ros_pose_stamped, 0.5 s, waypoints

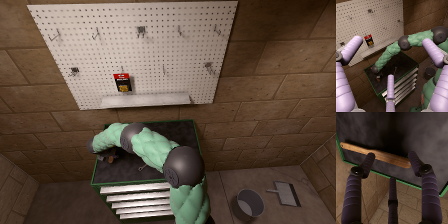R 628 -268 1077, 23 -34 -91, -95 11 -28, 64. L 321 82 1722, 18 -98 -7, -92 -19 34, 102. Camera 27 -60 1987, 45 -53 -72, -76 -65 0
right_pose: {position: {x: 0.6282, y: -0.2680, z: 1.0774}, orientation: {x: 0.633, y: -0.744, z: 0.211, w: 0.024}}
right_gripper: {position: 0.0643}
left_pose: {position: {x: 0.3214, y: 0.0822, z: 1.7224}, orientation: {x: 0.634, y: -0.365, z: 0.441, w: 0.521}}
left_gripper: {position: 0.1020}

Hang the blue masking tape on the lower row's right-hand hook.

right_pose: {position: {x: 0.6564, y: -0.2585, z: 1.0414}, orientation: {x: 0.589, y: -0.795, z: 0.144, w: -0.018}}
left_pose: {position: {x: 0.3211, y: 0.0815, z: 1.7226}, orientation: {x: 0.633, y: -0.366, z: 0.440, w: 0.521}}
